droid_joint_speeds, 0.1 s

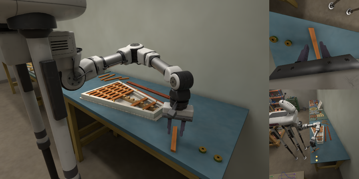R joints 3 99 94 115 84 82 38, 464 -387 61, 0 0 -100, -43 90 0, 37. Torso joints 595. Base. Camera -29 -609 468, 68 62 -39, 67 -74 -1

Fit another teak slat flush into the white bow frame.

[-0.01, 0.00, 0.00, -0.01, 0.00, 0.00, 0.02, 0.66, 0.000, 0.000, 0.000, 0.00]
